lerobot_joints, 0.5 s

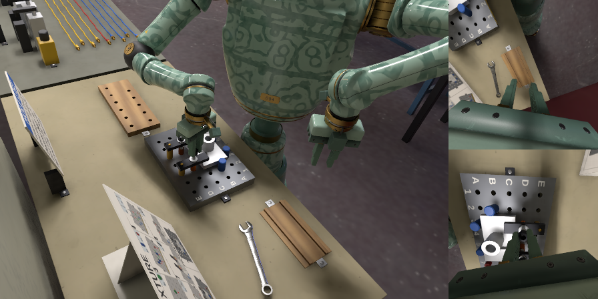R joints 35 37 -56 118 94 -128 -137, 345 -164 975, 1 0 -100, 91 -41 1, 16. L joints 119 36 -129 117 -99 72 -116, 389 175 1111, -1 1 -100, -22 97 1, 27. Torso joints 472. Base. Camera 1028 64 1681, -71 -15 -69, -30 95 10
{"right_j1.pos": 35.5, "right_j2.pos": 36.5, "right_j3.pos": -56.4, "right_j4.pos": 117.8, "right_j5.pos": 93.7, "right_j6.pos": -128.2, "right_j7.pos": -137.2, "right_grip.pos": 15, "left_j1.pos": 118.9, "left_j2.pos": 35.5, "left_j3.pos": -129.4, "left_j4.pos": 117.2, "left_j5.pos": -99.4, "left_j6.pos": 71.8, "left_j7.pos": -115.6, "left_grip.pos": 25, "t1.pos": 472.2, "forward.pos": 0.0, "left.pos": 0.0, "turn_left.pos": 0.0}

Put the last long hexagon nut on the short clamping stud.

{"right_j1.pos": 34.5, "right_j2.pos": 36.2, "right_j3.pos": -56.2, "right_j4.pos": 116.8, "right_j5.pos": 91.9, "right_j6.pos": -127.0, "right_j7.pos": -138.8, "right_grip.pos": 7, "left_j1.pos": 118.8, "left_j2.pos": 35.5, "left_j3.pos": -129.3, "left_j4.pos": 117.0, "left_j5.pos": -99.3, "left_j6.pos": 71.8, "left_j7.pos": -115.8, "left_grip.pos": 25, "t1.pos": 471.9, "forward.pos": 0.0, "left.pos": 0.0, "turn_left.pos": 0.0}
